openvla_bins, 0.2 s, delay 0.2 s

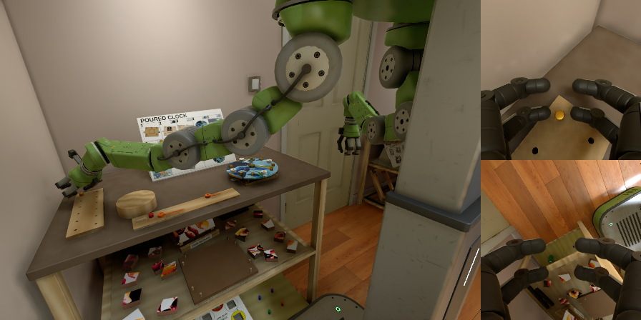R 525 -28 1057, 5 94 34, 1 34 -94, 30, tips 18 -23 131, 18 23 131, -18 23 131, -18 -23 131. L -600 102 787, -70 49 51, 39 -33 86, 22, tips 18 19 131, 18 -19 130, -18 -19 131, -18 19 130. Base. Camera 1211, -5 -94 -34

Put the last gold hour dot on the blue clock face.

128 128 128 128 128 128 60 128 128 128 128 128 128 128 128 128 128 128 128 128 129 129 128 128 128 45 128 128 128 128 128 128 128 128 128 128 128 128 128 128 128
